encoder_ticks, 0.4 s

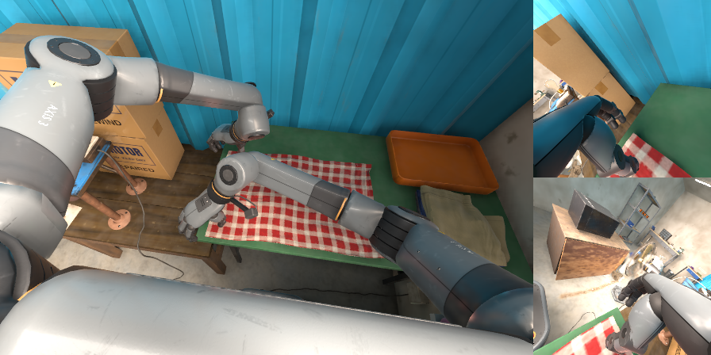R joints 42 9 -64 79 -103 66 116, 300 199 44, -4 5 -100, -55 83 7, 59, tips 17 9 124, 27 84 125, 6 85 125, -16 85 121. L joints 82 41 -104 77 -118 81 -50, 585 199 44, 3 6 -100, -38 -92 -6, 60, tips 17 -8 123, 27 -85 124, 6 -85 124, -16 -85 121. Torso joints 698. Base. Head 8 58. Camera 118 10 638, 53 7 -85, 14 -99 0
2522,2152,1319,2943,876,2798,3372,59,17,9,124,27,84,125,6,85,125,-16,85,121,2979,2514,864,2921,705,2968,1483,60,17,-8,123,27,-85,124,6,-85,124,-16,-85,121,698,0,0,2048,2140,2708

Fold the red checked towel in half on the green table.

2513,2144,1314,2909,879,2785,3342,59,17,9,124,27,85,125,6,85,125,-16,85,121,2960,2503,858,2899,695,2951,1484,60,17,-8,123,27,-85,124,6,-86,124,-16,-86,121,698,0,0,2048,2139,2707
